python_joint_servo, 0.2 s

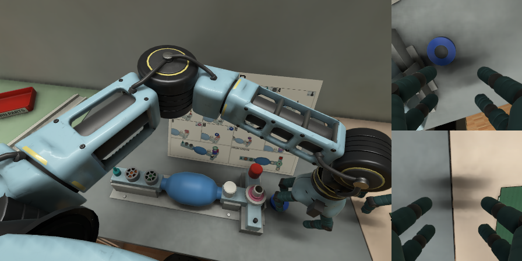R joints 96 69 -102 112 -90 84 -62, 439 -302 75, 0 0 -100, 24 -97 0, 54, tips 19 -35 131, 19 35 131, -19 34 131, -19 -35 131. L joints 94 -6 -97 90 -86 83 -4, 346 -122 77, 0 1 -100, -16 -99 -1, 45, tips 18 31 131, 19 -30 131, -19 -31 131, -19 30 131. Torso joints 613. Base. Camera 123 30 528, 58 27 -77, 42 -91 0
right.servo_j([1.683, 1.212, -1.773, 1.951, -1.573, 1.460, -1.074])
right.gripper.move(0.054)
right.move_thumb(0.019, -0.035, 0.131)
right.move_index(0.019, 0.035, 0.131)
right.move_middle(-0.019, 0.034, 0.131)
right.move_ring(-0.019, -0.035, 0.131)
left.servo_j([1.641, -0.099, -1.697, 1.565, -1.505, 1.443, -0.074])
left.gripper.move(0.045)
left.move_thumb(0.018, 0.031, 0.131)
left.move_index(0.019, -0.030, 0.131)
left.move_middle(-0.019, -0.031, 0.131)
left.move_ring(-0.019, 0.030, 0.131)
torso.move(0.613)
base.move(0.000, 0.000, 0.000)

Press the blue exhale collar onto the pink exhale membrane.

right.servo_j([1.682, 1.211, -1.773, 1.951, -1.573, 1.460, -1.074])
right.move_middle(-0.019, 0.035, 0.131)
left.servo_j([1.609, -0.109, -1.708, 1.471, -1.517, 1.436, -0.530])
left.move_index(0.019, -0.031, 0.131)
left.move_ring(-0.019, 0.031, 0.131)
